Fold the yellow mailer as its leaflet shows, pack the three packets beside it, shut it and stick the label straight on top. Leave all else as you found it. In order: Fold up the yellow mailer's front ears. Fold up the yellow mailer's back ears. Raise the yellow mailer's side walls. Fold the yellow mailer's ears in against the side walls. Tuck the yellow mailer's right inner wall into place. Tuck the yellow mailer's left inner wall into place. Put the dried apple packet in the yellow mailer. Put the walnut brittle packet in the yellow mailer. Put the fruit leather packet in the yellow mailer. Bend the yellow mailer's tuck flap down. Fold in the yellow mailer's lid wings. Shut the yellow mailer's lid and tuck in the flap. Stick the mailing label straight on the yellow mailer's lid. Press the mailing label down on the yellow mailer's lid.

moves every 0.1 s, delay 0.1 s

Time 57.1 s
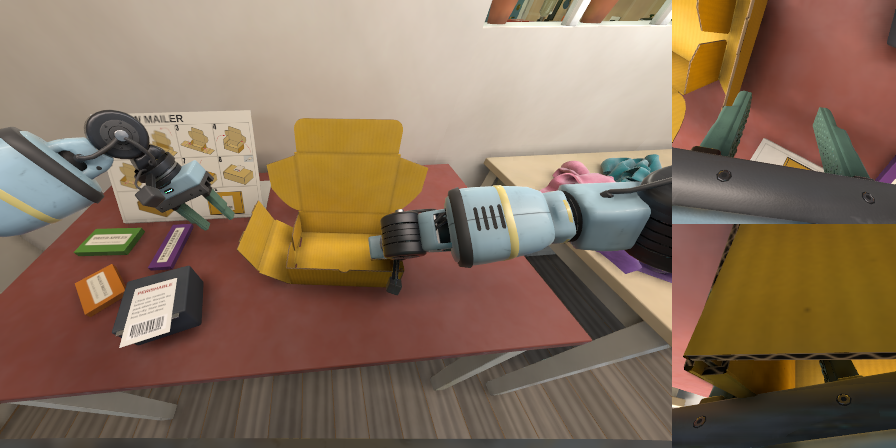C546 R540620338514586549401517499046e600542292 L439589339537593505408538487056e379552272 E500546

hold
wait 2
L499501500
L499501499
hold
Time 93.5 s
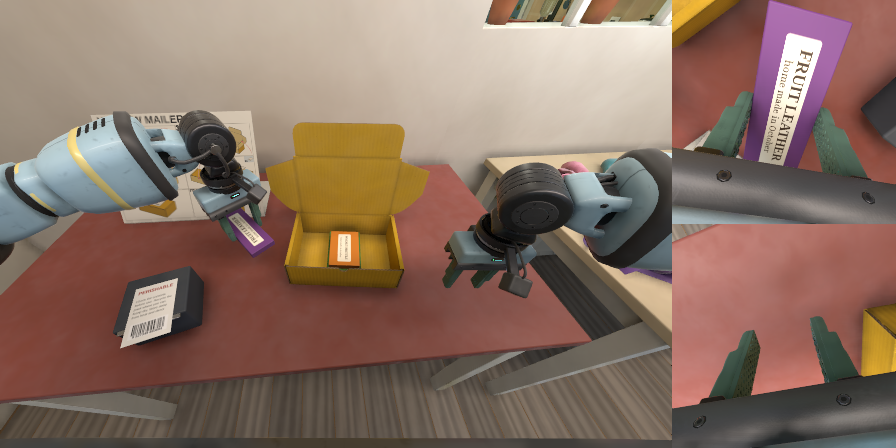C546 R566602306500600500400500500046e632534267 L456594336500600500429500429054e395544286 E500546

L555488487500490500500
L555494495500482500500
L557500502500475499500
L557506508500472499500e551499516
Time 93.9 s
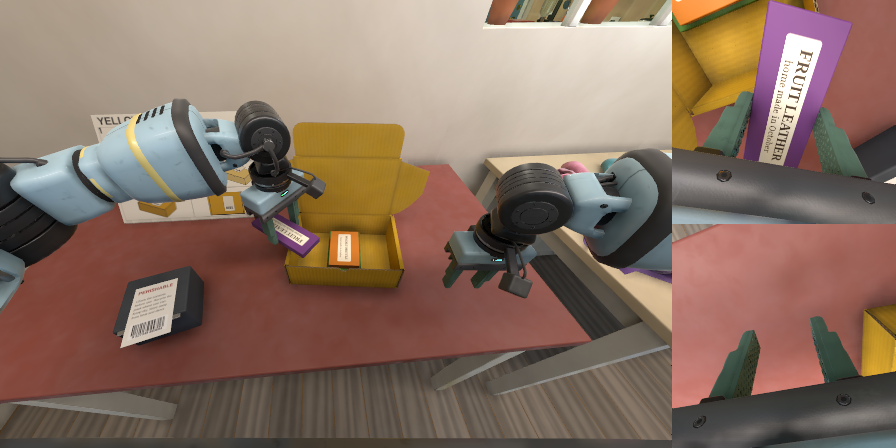C546 R566602306500600500400500500046e632534267 L480590332499600500447500415054e410543294 E500546

L557508510500472500500
L557508511501471500500
L553508510501473500500
L532506507501484500500
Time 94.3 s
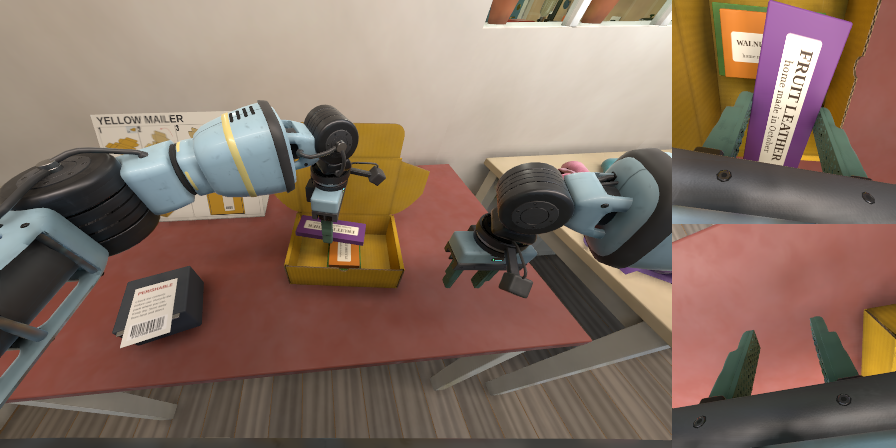C546 R566601306500600500400500500046e632533267 L504593335500600500486500401054e434543299 E500546

L511502503
L499500501500499499500
hold
L499502501
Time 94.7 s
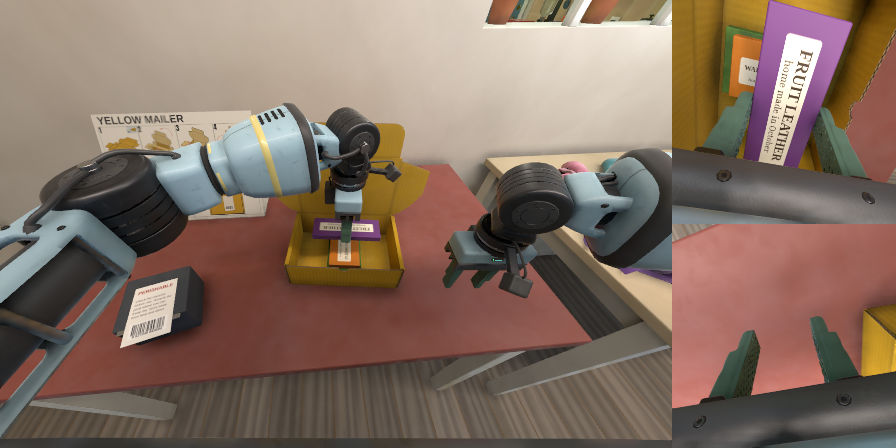C546 R566601306500600500400500500046e632533267 L510594337500600500496500400054e443543299 E500546

L500515505
L500529508
L500536506
L500536503
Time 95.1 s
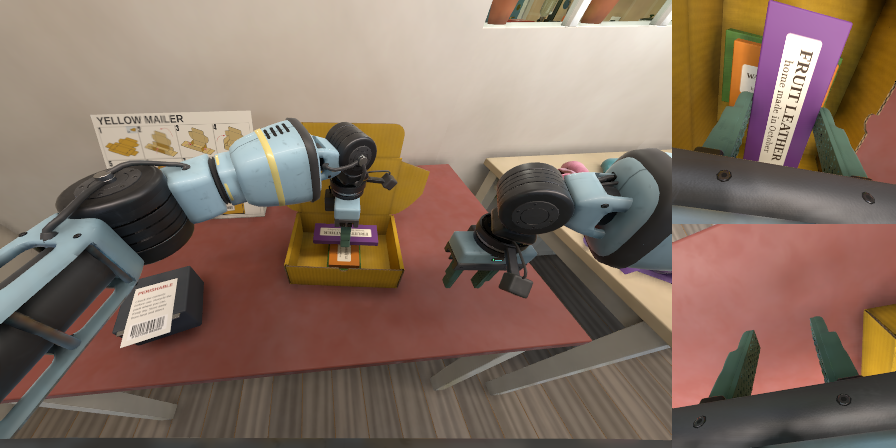C546 R566601306500600500400500500046e632534267 L510602339500600499496499400054e443547299 E500546

L500527501
L500515500501500500500
hold
L499501500
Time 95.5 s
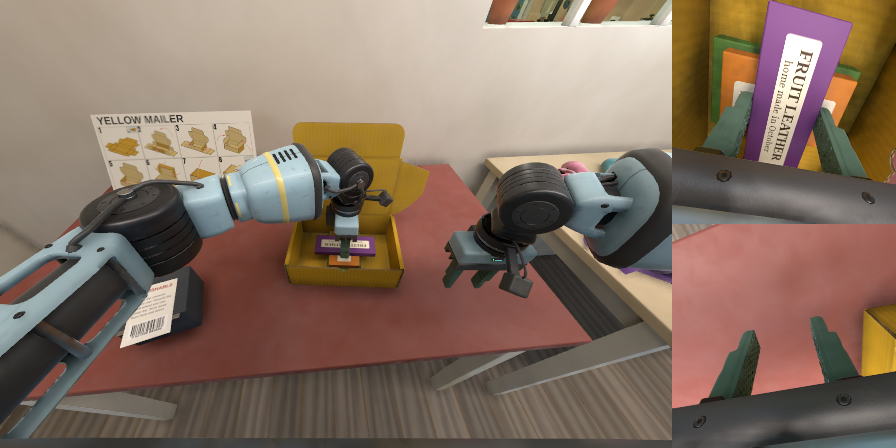C546 R566601306500600500400500500046e632534267 L510612339500600500496500400054e444553299 E500546

hold
hold
L500501500500500500518
hold
hold
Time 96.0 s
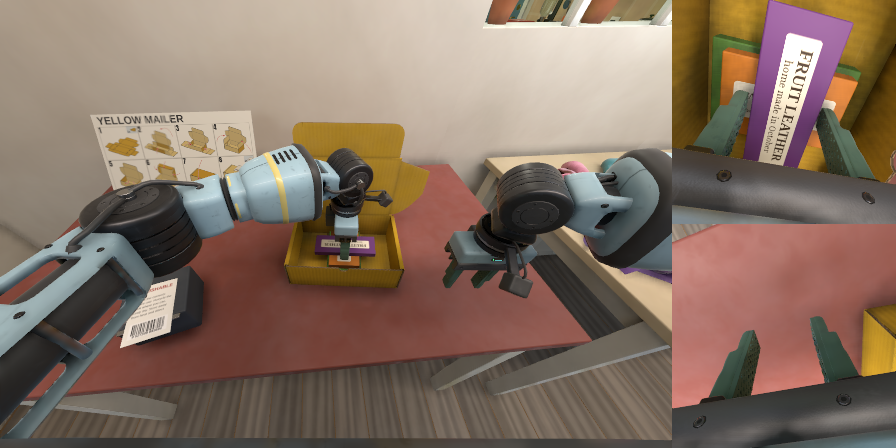C546 R566601306500600500400500500046e632534267 L510612339500600500496500400062e444553299 E500546

hold
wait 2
R478486504500509500494 L491482498503515503472
R456471509499519500500 L484465495507529507500
R447464511499522500500e460476534 L480457494508535508500
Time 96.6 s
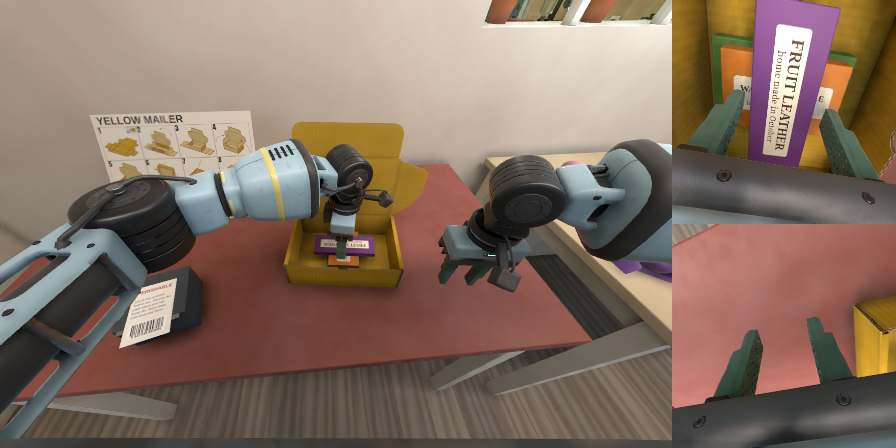C546 R559597307500600500400500510040e629532269 L507607339497600504481503402061e442551299 E500546

R449465511499523500500 L481459494508535508500
R455464514499524504500 L483459495508535508500
R464463518497526508500 L483464495507534508500
R483463523494527516500 L477472492507532507500
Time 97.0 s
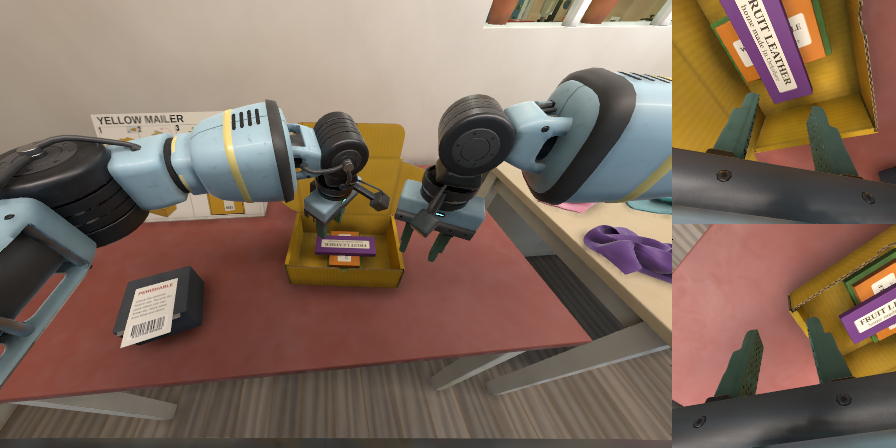C546 R539582313496600499410497544040e613523282 L500589336491598520433510426044e433538299 E500546

R502465527493527523500 L472483489507531507500
R518465529491526527500e530509480 L471500490507532507500
R527463530488525527500 L472515493507534508500
R531462532486525526500 L470525494507535508500
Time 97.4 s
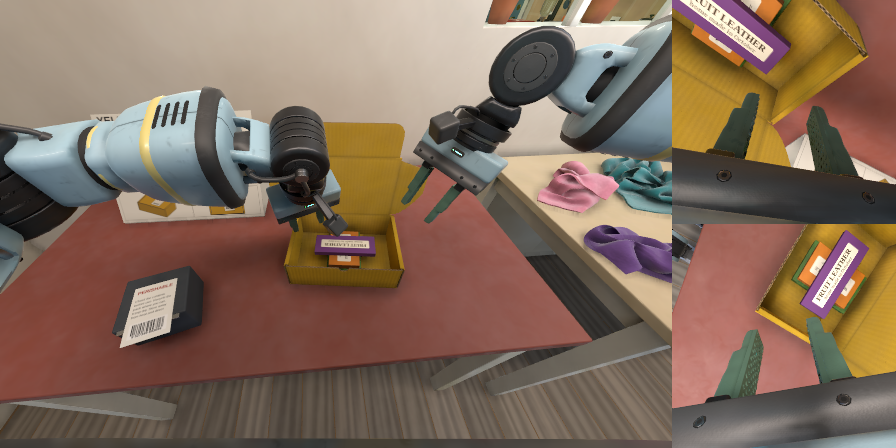C546 R541566325462592494439480577040e618523278 L488585332495594535406507467044e418532296 E500546

R529463534486524526500 L470526494507532507500
R517466539485523526500 L481518495505520505500e473504488
R501471544484523526500 L494506498502507502500
R484477551483522526500
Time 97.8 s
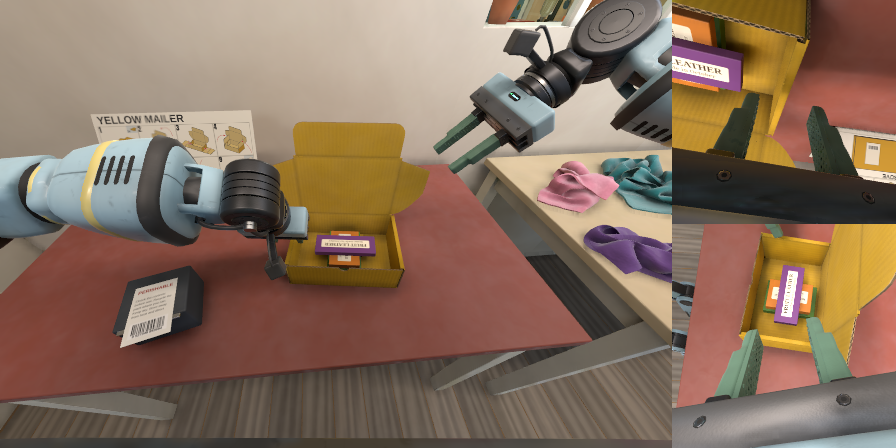C546 R550551341428569496479483596040e625529274 L478594330502590544400500505044e402537290 E500546

R475484551483519524500
R479491533489512515500e479514519
R491497511e493509506
hold
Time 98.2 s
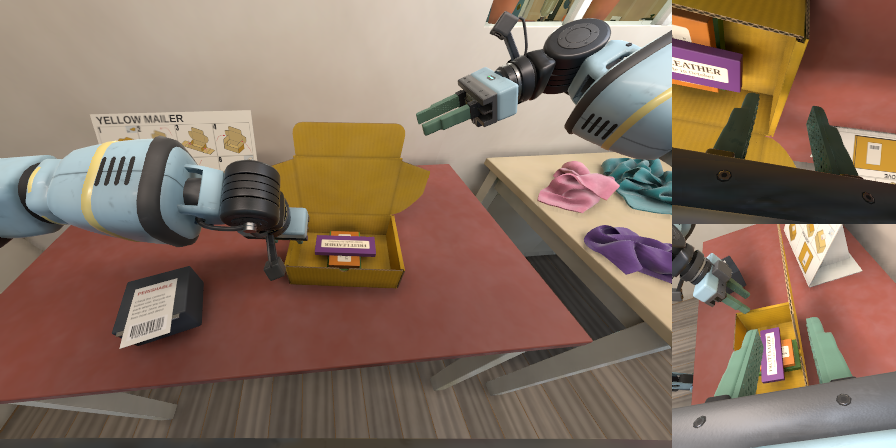C546 R543545357412547503504500600040e615534283 L478594330502590544400500504044e402536289 E500546

hold
hold
hold
R499501500 L499501500
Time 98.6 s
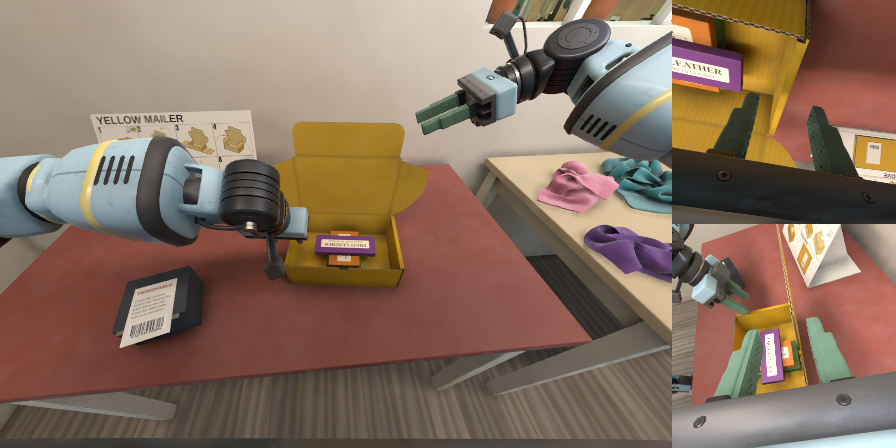C546 R543544357412547504505500600040e615535283 L478594330501590544400500504044e402536290 E500546

L499501501
hold
hold
hold
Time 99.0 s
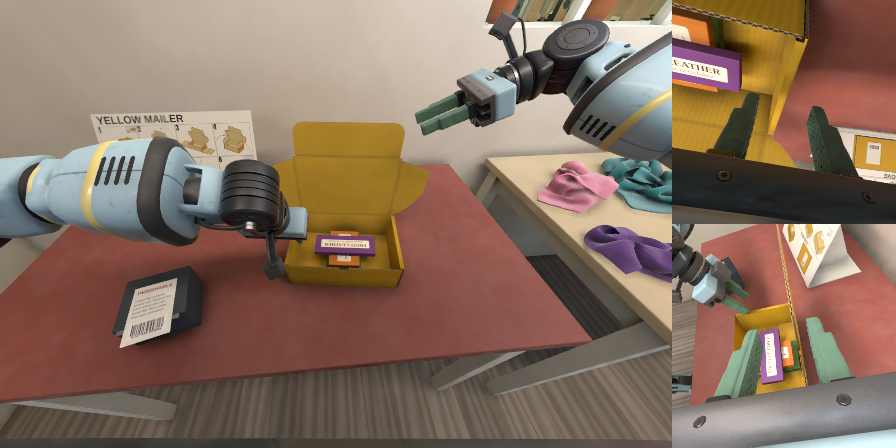C546 R543545357412547504504500600040e615535283 L478594330501590544400500504044e402536290 E500546

L500521510500501499500
R498501501500500500486 L501543520500501499480
R487508507497500500500e488506509 L501552523
R477514511494501500474e480510514 L501548521500500500477
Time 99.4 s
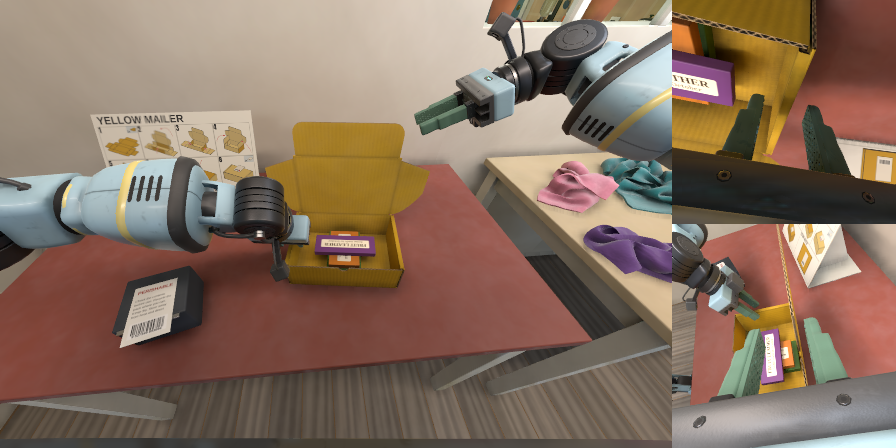C546 R542545357412547504505500600029e615535283 L478605336503590544400500505028e403542291 E500546

R474515508495501500500 L500537514
R478511503498500501488 L500524507500501500496
R487506500 L500512502
R494505499502500500500
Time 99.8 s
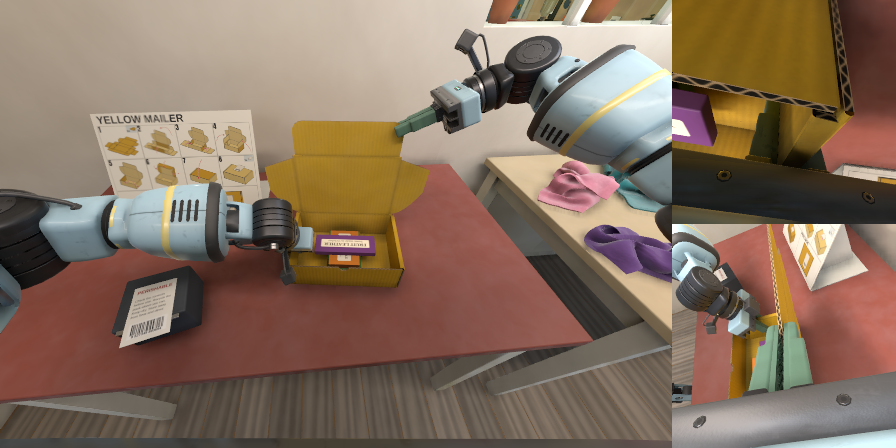C546 R533550360411546502505506600002e608538288 L478618341502590544400500505010e406550292 E500546

R495506494515500499500
R495508488528500498500 L501506499499500500497
R495510483536500497500
R495514482543500496500e536516470 L502506500500501499500
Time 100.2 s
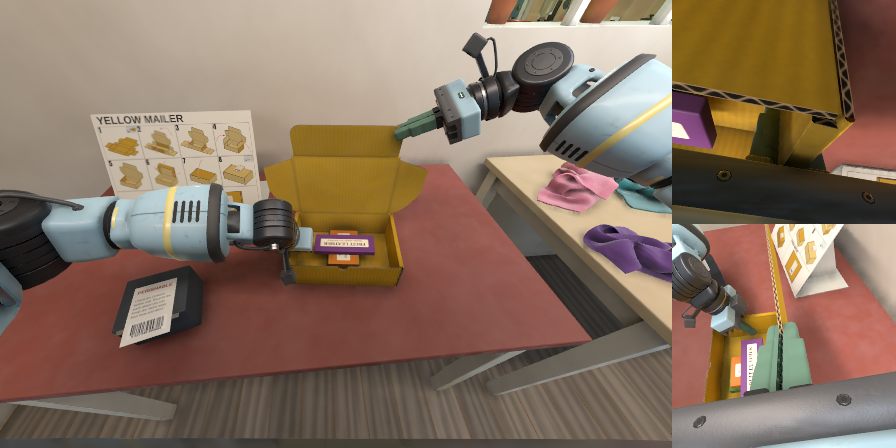C546 R532550357412545515505478597002e615541284 L478618342501590544400500504009e406550292 E500546

R495518482548501496500e534518468
R495522484550501496500
R495524486547501495500
R495522491539501496500
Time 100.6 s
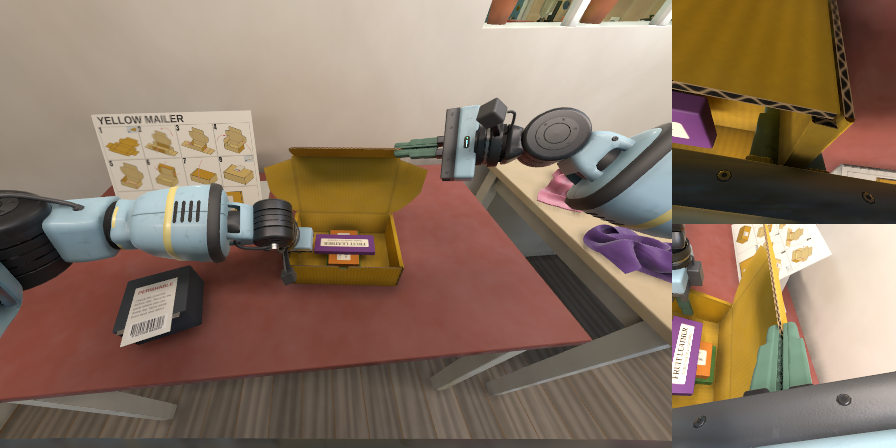C546 R532555349413526543504419558002e630550270 L478618342502590544400500504009e406550292 E500546

R495520495533500497500
R495519497530500497500
R495518498529500497500
R496517500528500498500
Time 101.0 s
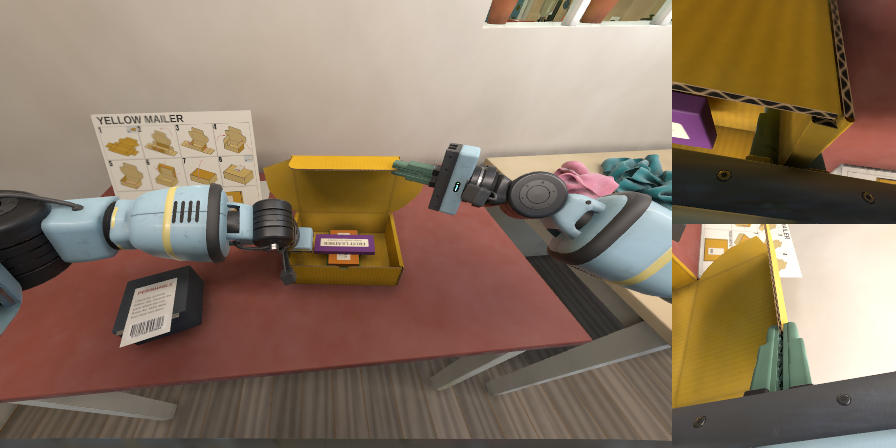C546 R531560346414507550501401516002e632566263 L478618342502590544400500504009e406550292 E500546

R497517502527500498500
R497517503528501498500
R497517505531501498500e455556488
R498517506532502498500
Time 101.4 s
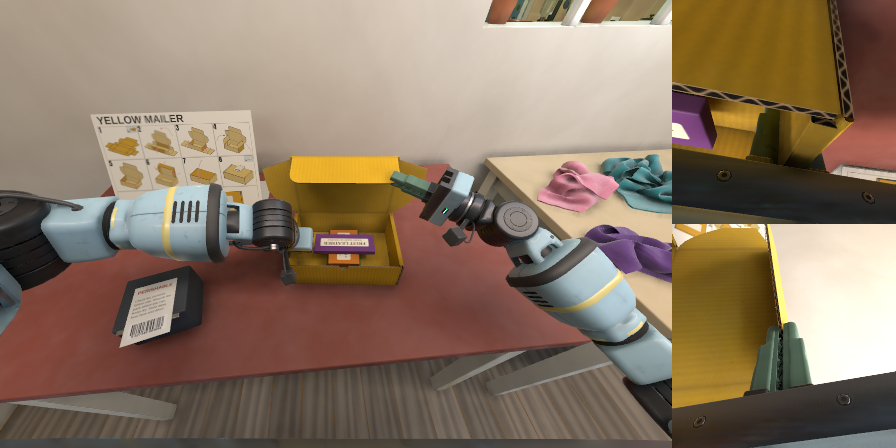C546 R531566346413487548499404473002e620592257 L478618341502590544400500504009e406550292 E500546

R498514505525502499500
R498508503513502500500
R497500501497501500526
R496493498483501500500
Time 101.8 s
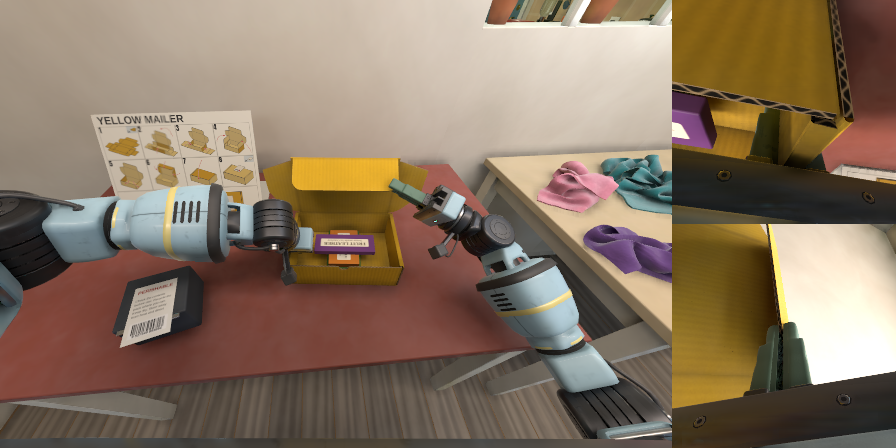C546 R531571347414472542498419442002e604607254 L478618342502590544400500504009e406550292 E500546

R502491493476500500540 L501504499500501500531
R514492488477500501529 L501499499
R526497483483500501500 L501486496
R533502479492500500500e531484473 L500467490
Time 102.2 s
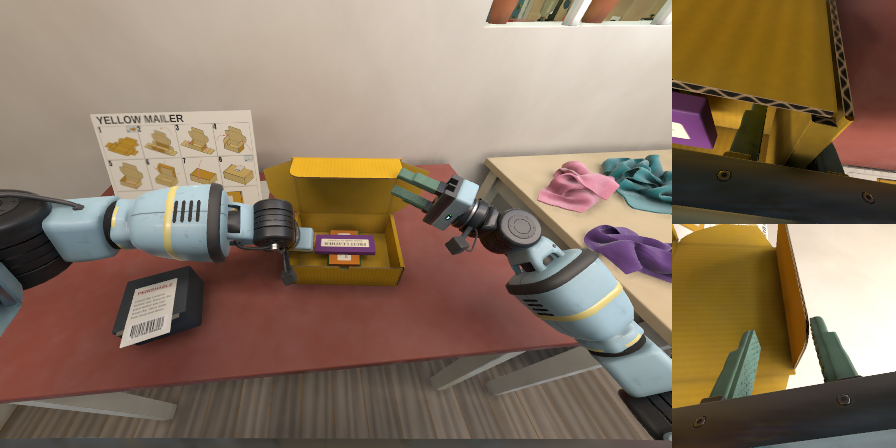C546 R535567343414486549499405470046e619596253 L478617341502590543400500505036e407550292 E500546

R534501482502498489504 L498454486502501500510
R530497490512494471500 L496451485505500499500
R527497498517493459500 L491455496509505498500e479477488
R524504503517496454500 L484460514514515496500e467482479
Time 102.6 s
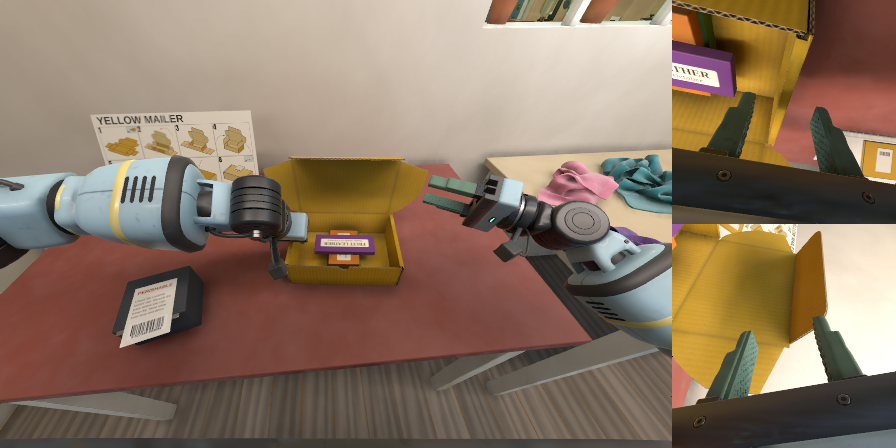C546 R549567337411507545475411463050e632584246 L477598335504587549400501506050e402541290 E500546

R521511506517500453500 L478465526516521495500e457493471
R516517510517503455500 L475470530516522495500e460499469
R512519515516507458500 L477472530515521495500e467499471
R507518519514510464500 L481476527513518496500e476501477
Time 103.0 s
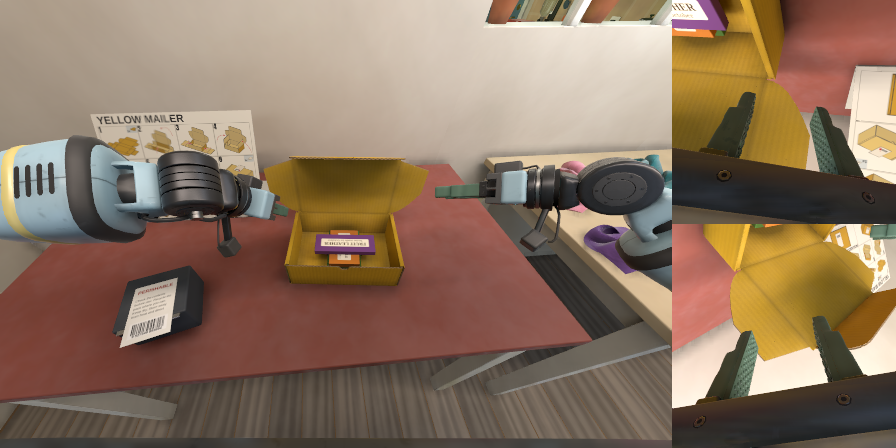C546 R557572340432550553427458446050e639566250 L468583347526573563407503535050e386537279 E500546

R503517521513512469500 L482480524511516496500
R501510518510510477500 L487484518509512497500
R500503509505505489500 L493492508
R501501502
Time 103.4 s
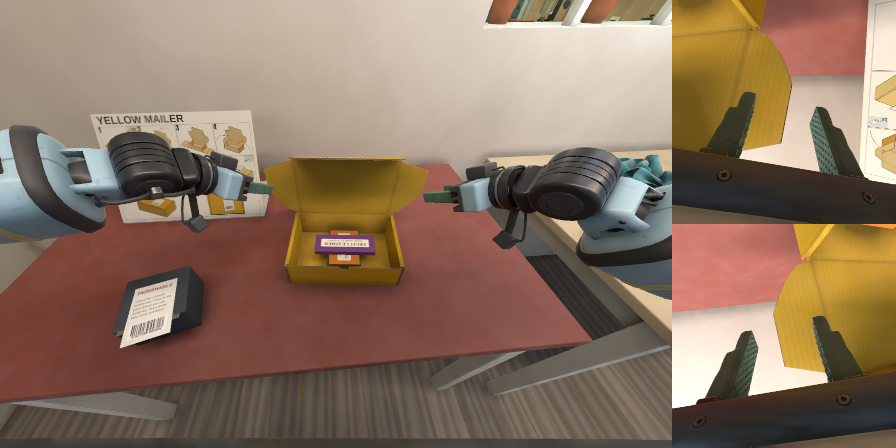C546 R558578348463562570411499454050e635565259 L461575355543562566416500554050e378537271 E500546

L501500500500500500500
R500501499500500500500
hold
hold
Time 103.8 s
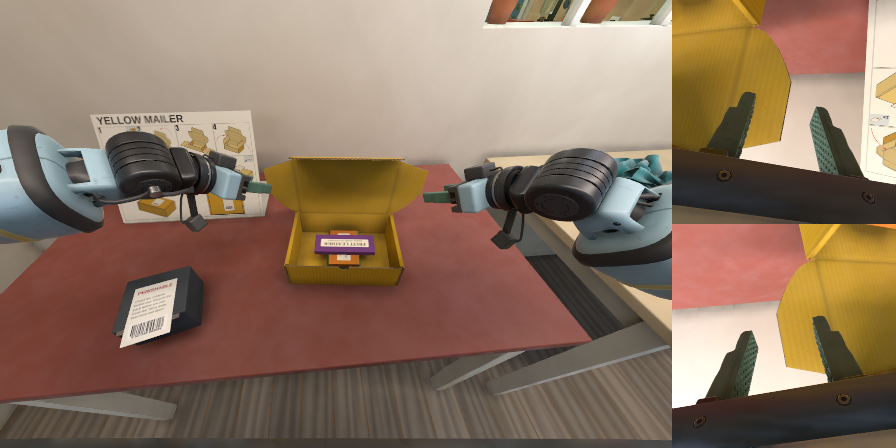C546 R558578348464562570411500454050e634565260 L461575355543561566416500554050e378537270 E500546

R500500500
hold
R501499500 L501500499
hold
L501500499
hold
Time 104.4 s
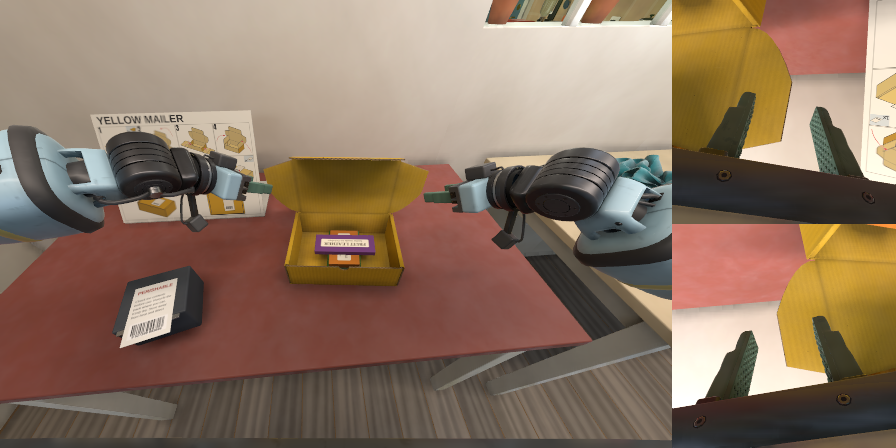C546 R559578347464562570411500454050e634565260 L461575355543562566416500554050e378537270 E500546

L500500500
R499502503 L501502502
R492512517500499500500 L505512510500499500500
R486523531500498500500 L510522517500498500500
R488522529500498500500 L510522517500498500500
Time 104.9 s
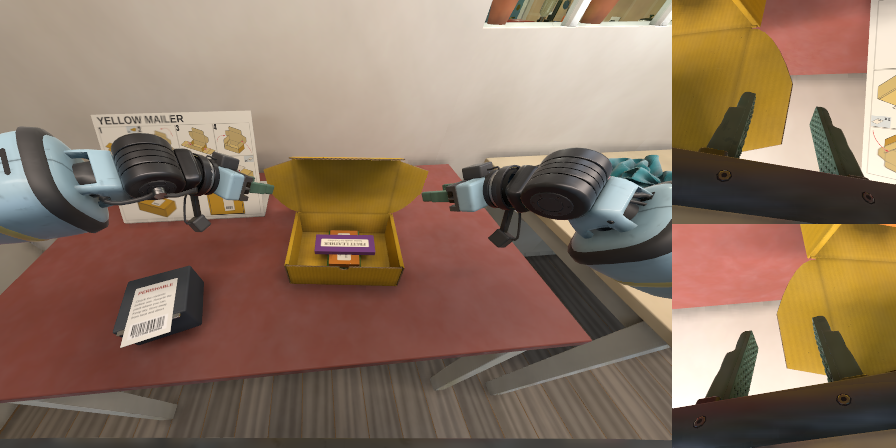C546 R558578349464561570411500454050e632567262 L462576356543561566416500554050e379538272 E500546

R492513518500498500484e490504511 L507515512500499500484
R493504506e494500507 L507506504501499501500
R491500499500500500477e496501504 L509501498501499501477
R491500493 L509499492500500500500
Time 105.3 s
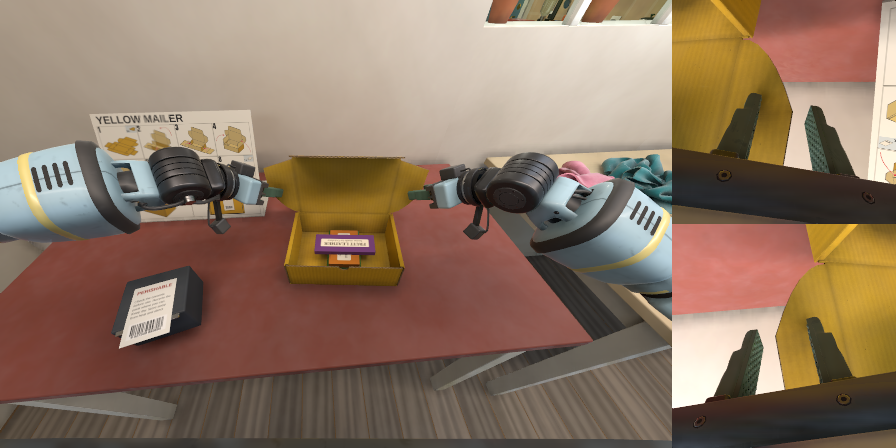C546 R553586359462562569413500451034e626570267 L466584362541562567415500552034e384542277 E500546

R490501486500500500487 L510500487500501499487
R485502483 L515500483
R478503483500498501506 L521502482500502500506
R478502485 L522501484
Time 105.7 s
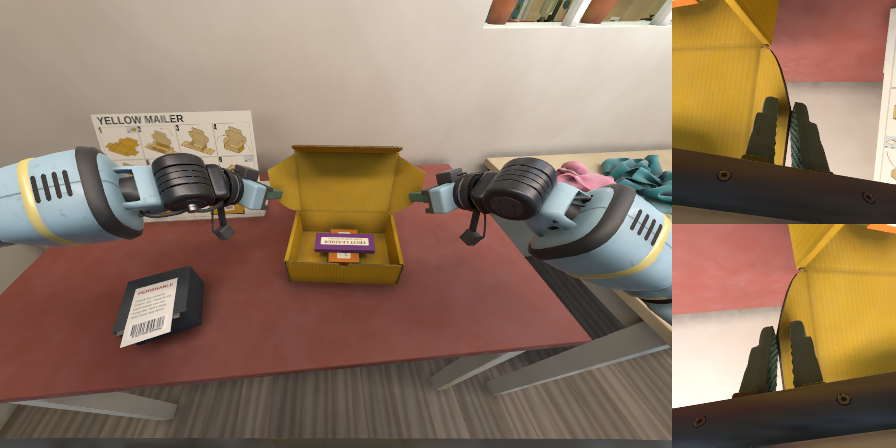C546 R549586354463562569412500452013e626571267 L470584357540561568414500551013e384542277 E500546

R475501484499500500520 L525500483499500500519e510499509
R473501486 L526500485e513500511
R473500490500499500514 L526499489500501500513e515500512
R475500494 L525500493e515501512
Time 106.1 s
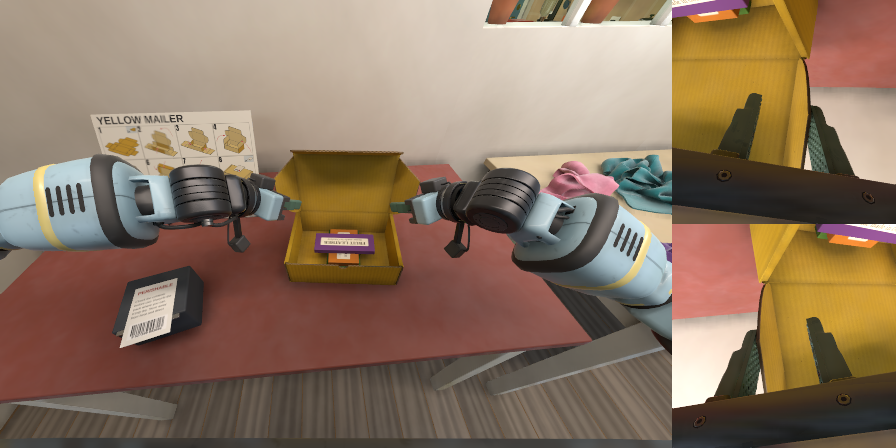C546 R540586348462562569412500452041e623573270 L479584350540562568414500551040e387543280 E500546

R477500498 L522500497e514501511
R484500501 L515500500e511501508
R492500500 L508500500e506500504
R501500490 L499500490e496500497
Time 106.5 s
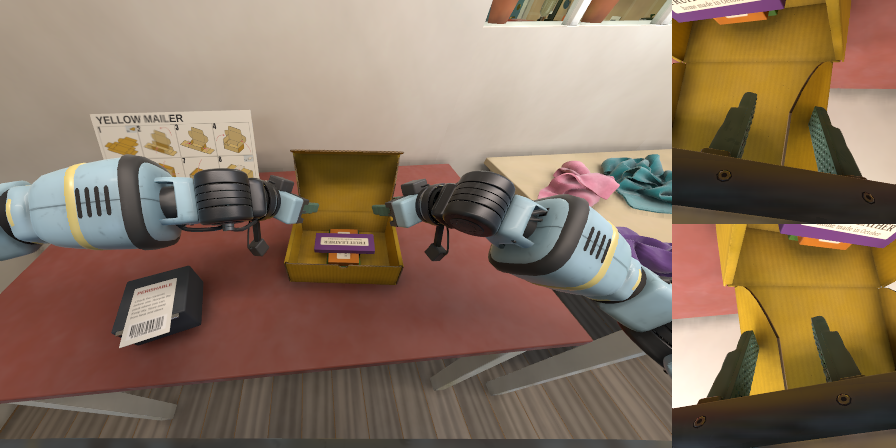C546 R531586347462562569412500452049e617575274 L487584349540562567414499552048e393543285 E500546

R509500478 L491500478e486501490
R517500467500500500500 L482500468e476500482
R522498465498502501527 L476497467498498498528
R523488484487512506500 L475488486486488494500
